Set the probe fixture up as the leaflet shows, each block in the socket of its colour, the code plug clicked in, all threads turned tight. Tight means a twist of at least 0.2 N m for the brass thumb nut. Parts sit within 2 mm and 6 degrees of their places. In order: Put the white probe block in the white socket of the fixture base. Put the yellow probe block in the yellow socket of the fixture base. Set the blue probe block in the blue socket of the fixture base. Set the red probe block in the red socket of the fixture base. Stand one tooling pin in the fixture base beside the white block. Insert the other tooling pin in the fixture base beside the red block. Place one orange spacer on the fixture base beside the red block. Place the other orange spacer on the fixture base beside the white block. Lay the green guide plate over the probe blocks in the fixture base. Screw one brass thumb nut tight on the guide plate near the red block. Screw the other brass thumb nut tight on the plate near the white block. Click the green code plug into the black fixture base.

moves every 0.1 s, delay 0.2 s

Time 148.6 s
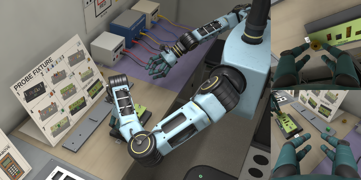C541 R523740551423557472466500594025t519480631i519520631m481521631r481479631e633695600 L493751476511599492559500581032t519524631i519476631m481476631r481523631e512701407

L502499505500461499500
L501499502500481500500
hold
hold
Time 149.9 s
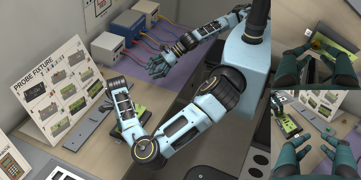C541 R523740551423557472466500594025t519480631i519520631m481521631r481479631e633695600 L494752478514599500497500600023t519519631i519480631m481481631r481519631e514704407

L500500493500545500500t500487496i500518493m500515493r500485494
L498500491500562500500t500477490i500533483m500529483r500471484
L496500491500570500500t500470484i500542473m500537474r500463475e492489503
L494499491500573500500t500473485i500540475m500526482r500474482
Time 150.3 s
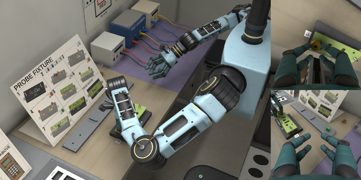C541 R523740551423557472466500594025t519480631i519520631m481521631r481479631e633695600 L494752477513599496526500596021t519518631i519481631m481490629r481512629e513703407

L493499493500574500500t500474487m500524484r500475484
L491499495500574500500i500539476r500476484
L491499497500574500500
L490499499500574500500
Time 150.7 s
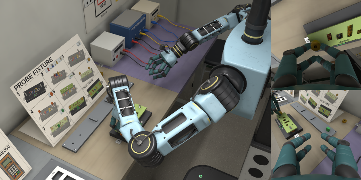C541 R523740551423557472466500594025t519480631i519520631m481521631r481479631e633695600 L493752475508599489583500556019t519517630i519482631m481496626r481506626e511700408

L490499501500574500500i500538477m500523484r500476484
L491499504500574500500t500475488m500523485r500477485
L492499506500574500500e497488495
L494499508500575500500e497487494
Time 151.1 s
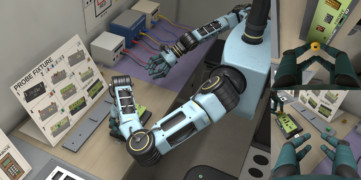C541 R523740551423557472466500594025t519480631i519520631m481521631r481479631e633695600 L489752474497599487597500477019t519517630i519482631m481496626r481506626e510697407

L495499509500575500500i500537478m500522485
L498499510500574500500
L500499511500574500500t500476489i500537479r500478486
L502499511500574500500
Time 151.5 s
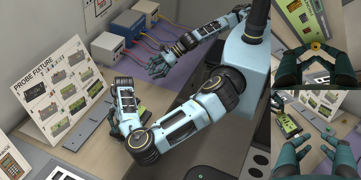C541 R523740551423557472466500594025t519480631i519520631m481521631r481479631e633695600 L486752476488599493548500412019t518517630i519482631m481496626r481506626e509693405

L504499510500574500500
L507499509500574500500i500536479m500521486
L508499508500575500500
L510499507500575500500t500477489i500535480m500520487r500479487
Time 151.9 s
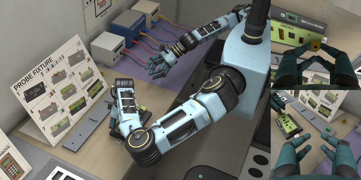C541 R523740551423557472466500594025t519480631i519520631m481521631r481479631e633695600 L485752479487599504468500405019t518517630i519482631m481496626r481506627e509691403

L511499505500574500500
L512499503501574500500
L512499500500574500500e497493501
L512499498500574500500
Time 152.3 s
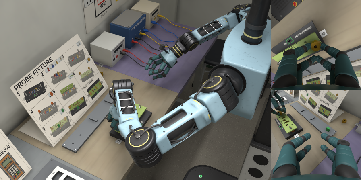C541 R523740551423557472466500594025t519480631i519520631m481521631r481479631e633695600 L488752482494599512408500460019t518517630i519482631m481496626r481506627e510689402

L512499496500574500500
L511499494500574499500
L509499493500571499500
L507499494500551500500
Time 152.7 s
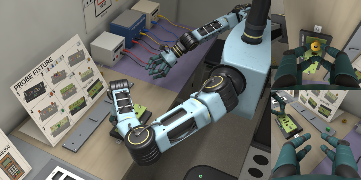C541 R523741551423557472466500594025t519480631i519520631m481521631r481479631e633695600 L492753482506599512413500550019t518517630i519482631m481496626r481506627e508687402

L504499496500529500500
hold
hold
hold
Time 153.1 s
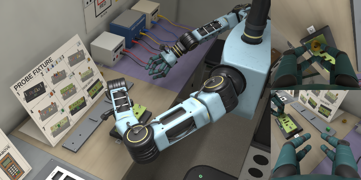C541 R523740551423557472466500594025t519480631i519520631m481521631r481479631e633695600 L494753481512599507450500587019t518517630i519482631m481496626r481506627e508687404

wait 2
L501498499t500488495i500519492m500511494r500489494
Lt500501500i500501500m500501500r500501500
L501497499t500502500i500498500m500498500r500502500
L501496500500496500500t500503500i500496500m500496500r500504500
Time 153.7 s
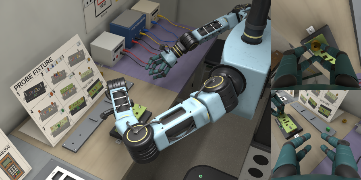C541 R523740551423557472466500594025t519480631i519520631m481521631r481479631e633695600 L494752480512599506453500588021t518518631i519482631m481496627r481507627e508687404

L499497502500477500500t500505500i500494500m500488502r500509502
L497498504500455500500t500506500i500494500m500486503r500511503
L494499505500437500500t500503500i500497500m500487503r500511503
L493500505500429500500m500490502r500508502
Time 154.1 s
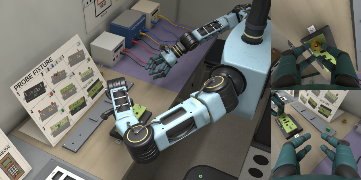C541 R523740551423557472466500594025t519480631i519520631m481521631r481479631e633695600 L494752481511599508442500582029t518523631i519477631m481489628r481513628e508687403

L491500503500427500500t500499500i500501500r500506501e502500496
L491500502500426500500m500496501
L491499499500426500500r500502501
L491499497501426500500
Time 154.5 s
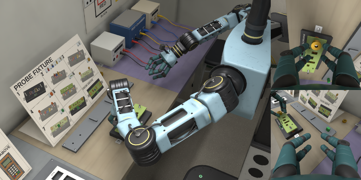C541 R523740551423557472466500594025t519480631i519520631m481521631r481479631e633695600 L491752482503599513402500518033t518525631i519476631m481478630r481522630e509688402

L492499495501426500500
L493499494500426501500
L495500492500425500500
L496500491500425500500
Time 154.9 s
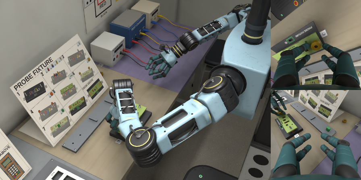C541 R523740551423557472466500594025t519480631i519520631m481521631r481479631e633695600 L487752481491599510427500432032t518524631i519476631m481476631r481524631e510689401

L498499490500425500500e498505507
L500499490500426500500
L502499490500426501500
L504500490500426501500
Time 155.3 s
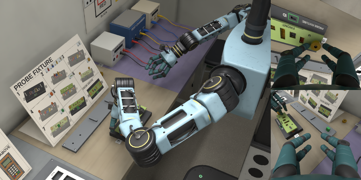C541 R523740551423557472466500594025t519480631i519520631m481521631r481479631e633695600 L486752478487599501492500400032t518524631i519476631m481476631r481524631e509691403

L506500491500426500500
L508500492500426500500
L509499494500425500500
L510500495499425500500e500508508
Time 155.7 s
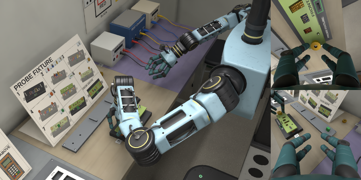C541 R523740551423557472466500594025t519480631i519520631m481521631r481479631e633695600 L487752475490599491568500426032t518524631i519476631m481476631r481524631e509693405

L510499498499426500500
L511499500499426500500
L511500502500426500500
L511500503500426500500
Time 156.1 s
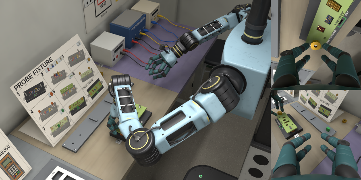C541 R523740551423557472466500594025t519480631i519520631m481521631r481479631e633695600 L490752474502599486599500511032t518524631i519476631m481476631r481524631e510697408

L509500505500426500500
L508499507500426500500
L505499508500426500500e505507498
L504499509500429500500
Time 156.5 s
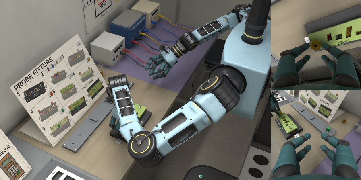C541 R523740551423557472466500594025t519480631i519520631m481521631r481479631e633695600 L493752475510599491567500574032t518524631i519476631m481476631r481524631e511700408

L502499506500448500500
L502500503
hold
hold
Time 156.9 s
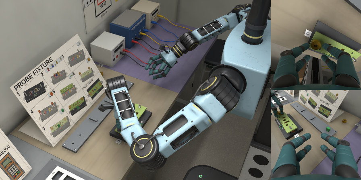C541 R523740551423557472466500594025t519480631i519520631m481521631r481479631e633695600 L494751478514599500502500600032t518524631i519476631m481476631r481524631e513702406

L501499500500499500500
hold
hold
L501500500t500490500i500505500m500504500r500495500
L501501500
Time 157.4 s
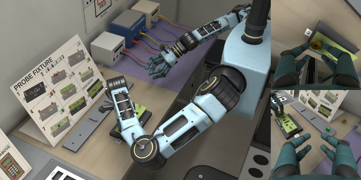C541 R523740551423557472466500594025t519480631i519520631m481521631r481479631e633695600 L494751478514599501496500600032t518524631i519476631m481476631r481524631e513703406

L501502499t500496500i500505500m500504500r500495500
L501502499t500501500i500502500m500504500r500495500
Li500500499m500504500r500495500
L500501499500504500500m500504500
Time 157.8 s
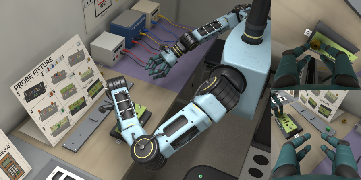C541 R523740551423557472466500594025t519480631i519520631m481521631r481479631e633695600 L495752479514599501496500600023t518518631i519479631m481480631r481519631e513703406

L500501496500523500500t500499500i500502500m500501500r500499500
L499500493500545500500t500488496i500518494m500515494r500484493
L498500491500562500500t500478490i500533484m500529484r500470482
L496499491500570500500t500472484i500540474m500536475r500463473
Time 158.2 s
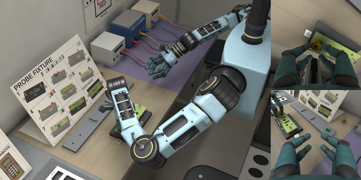C541 R523740551423557472466500594025t519480631i519520631m481521631r481479631e633695600 L494752477514599498517500599021t518518631i519481631m481485630r481513631e513702407

L495499492500573500500t500474486i500539476m500526482r500474481
L493499493500574500500r500475482
L492499495500575500500t501474487i500539475e493487500
L491499497500575500500m500526482r500474482
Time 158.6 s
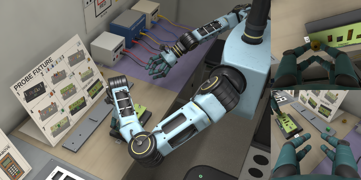C541 R523740551423557472466500594025t519480631i519520631m481521631r481479631e633695600 L493753475509599489576500565018t518516630i519482630m481494626r481504626e512701408

L490499499500575500500
L491499501500574500500
L491499504500574500500
L492499506500575500500t499475487i500539476m500525483r500475482
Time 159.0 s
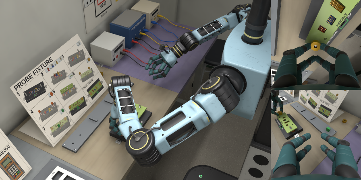C541 R523740551423557472466500594025t519480631i519520631m481521631r481479631e633695600 L489753474498599486599500487018t519516630i519482630m481494626r481504626e510697407

L494499508500575500500
L496499509500575500500t499475488i500538477m500525484r500476483
L498499510500575500500
L500499511500575500500
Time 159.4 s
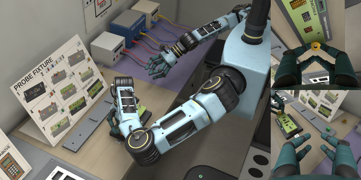C541 R523740551423557472466500594025t519480631i519520631m481521631r481479631e633695600 L486753475488599492557500418018t518516630i519482630m481494626r481504626e509694406

L502499511500574500500t501476488m500524484e499489494
L505499510500574500500i500537478r500477484
L507499509500574500500t501476489i500536479m500523485r500477485
L509499508500575500500t500477489r500478485
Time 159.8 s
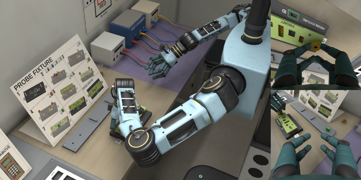C541 R523740551423557472466500594025t519480631i519520631m481521631r481479631e633695600 L485753479486599503477500403018t518517630i519482630m481494627r481504626e509691403

L510499506500575500500
L512499505500575500500
L512499502500574499500i500535480m500522486
L512499500500574499500
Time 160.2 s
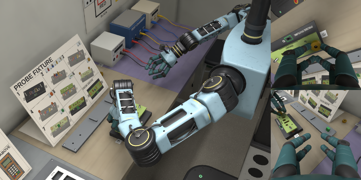C541 R523741551423557472466500594025t519480631i519520631m481521631r481479631e633695600 L488753482494599513408499461018t518517630i519483630m481494627r481504627e509688401

L512499498500574500500
L512499496500575500500
L511499493500575500500e495496507
L509499492500571500500
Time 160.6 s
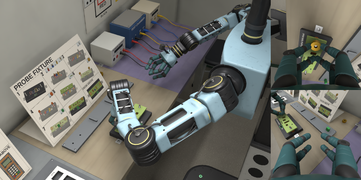C541 R523740551423557472466500594025t519480631i519520631m481521631r481479631e633695600 L492753482505599513409500542018t518517630i519483630m481494627r481504627e509688402

L506499493500551500500
L504499496500529500500
hold
Lt500477490r500479486
